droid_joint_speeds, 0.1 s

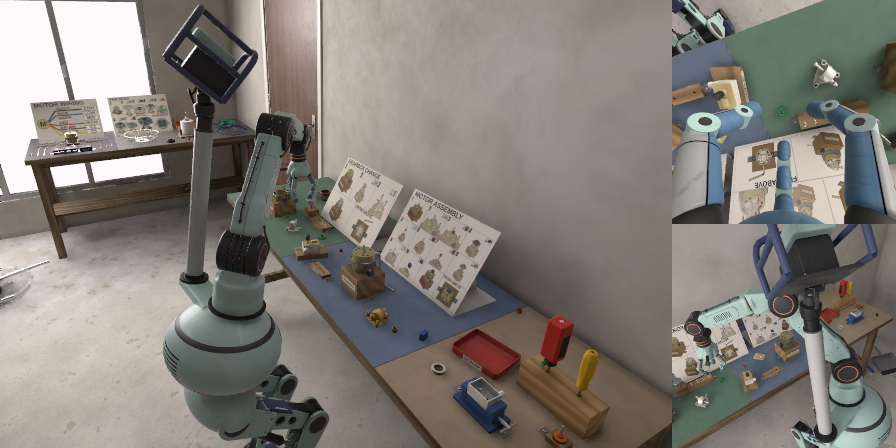R joints -45 26 77 -8 69 12, 394 384 199, 0 1 -100, 81 58 1, 59, tips 0 -38 147, 33 19 147, -32 18 147. Torso joints 166. Base. Camera -481 -1025 865, 54 72 -43, 80 -60 1

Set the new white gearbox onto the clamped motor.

[-0.18, 0.72, -0.79, -0.04, 0.10, -1.04, 0.58, 0.000, 0.000, 0.000, 0.000, 0.000, 0.000, 0.000, 0.000, 0.000, 0.000, 0.000, 0.000, 0.00]
